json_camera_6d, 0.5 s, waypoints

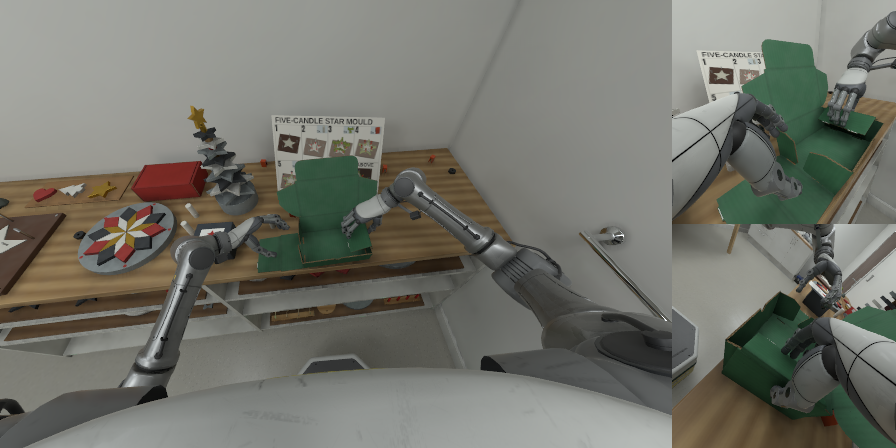R 89 28 762, -9 59 80, -98 11 -19, 57, tips 15 28 133, 24 99 135, 6 102 134, -11 94 131. L -178 51 697, 67 40 63, -28 92 -28, 74, tips 11 -6 134, 25 -96 135, 7 -96 135, -12 -97 131. Base. Head -4 53. Camera 692, 0 -60 -80
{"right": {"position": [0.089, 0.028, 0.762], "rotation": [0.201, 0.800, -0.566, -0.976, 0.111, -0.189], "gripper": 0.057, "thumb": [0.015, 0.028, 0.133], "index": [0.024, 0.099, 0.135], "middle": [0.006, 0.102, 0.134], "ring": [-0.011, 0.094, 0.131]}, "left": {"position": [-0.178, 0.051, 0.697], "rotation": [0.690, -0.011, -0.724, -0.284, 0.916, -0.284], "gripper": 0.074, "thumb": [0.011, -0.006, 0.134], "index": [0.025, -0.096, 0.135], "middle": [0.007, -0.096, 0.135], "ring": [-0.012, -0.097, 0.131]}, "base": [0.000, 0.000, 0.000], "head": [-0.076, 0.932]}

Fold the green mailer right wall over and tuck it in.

{"right": {"position": [0.094, 0.035, 0.771], "rotation": [0.203, 0.793, -0.574, -0.978, 0.139, -0.154], "gripper": 0.042, "thumb": [0.015, 0.039, 0.130], "index": [0.024, 0.084, 0.135], "middle": [0.006, 0.094, 0.135], "ring": [-0.011, 0.091, 0.131]}, "left": {"position": [-0.176, 0.063, 0.713], "rotation": [0.578, -0.338, -0.743, -0.069, 0.887, -0.457], "gripper": 0.085, "thumb": [0.010, 0.000, 0.134], "index": [0.025, -0.103, 0.135], "middle": [0.007, -0.102, 0.135], "ring": [-0.011, -0.103, 0.131]}, "base": [0.000, 0.000, 0.000], "head": [-0.074, 0.931]}
